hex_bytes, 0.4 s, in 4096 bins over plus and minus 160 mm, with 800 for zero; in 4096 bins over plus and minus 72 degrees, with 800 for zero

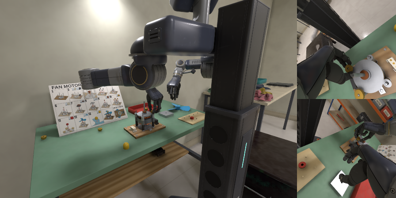R 178 236 923, 0 100 0, -55 0 -84, 40, tips 15 19 124, 24 74 125, 6 74 125, -10 41 66, -21 39 59. L 21 270 757, -2 99 12, -61 -10 79, 18, tips 16 -28 125, 25 -61 126, 6 -62 126, -9 -42 56, -22 -41 51. Base. Camera 388, 0 26 97, 100 2 0

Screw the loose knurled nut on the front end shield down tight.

8008008008008008009708008008008008008008008008008008008008008008007EC80D7C17B189429EBC580282F8067F87CA8058007D1805800800800800800800800800800
